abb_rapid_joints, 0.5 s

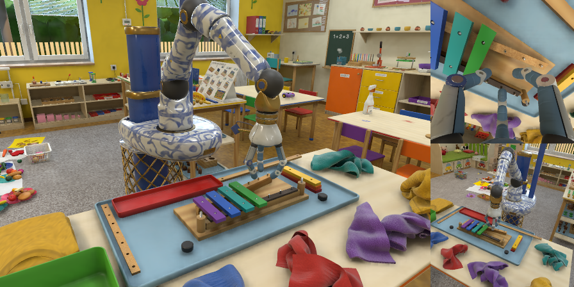R joints 19 37 20 94 -16 51 -74, 556 -44 99, 0 0 -100, 16 99 0, 43, tips 0 -30 147, 25 15 146, -25 15 147. Torso joints 464. Base. Camera 1041 -669 466, -70 63 -34, 67 74 1
MoveAbsJ [19.4,37.3,20.0,94.3,-15.7,51.2,-74.0], vmax, fine, tool0;
g_MoveTo 43.1;
Set_thumb [0.0,-30.0,146.9];
Set_index [25.3,14.5,146.5];
Set_middle [-25.4,14.8,146.7];
Set_torso [463.6];
Set_base [0.0,0.0,0.0];

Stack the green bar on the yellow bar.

MoveAbsJ [24.1,40.0,18.6,93.5,-16.6,49.1,-78.9], vmax, fine, tool0;
g_MoveTo 43.2;
Set_thumb [0.0,-30.5,147.0];
Set_index [25.7,14.6,146.6];
Set_middle [-25.3,15.2,146.8];
Set_base [-0.1,-0.1,0.0];
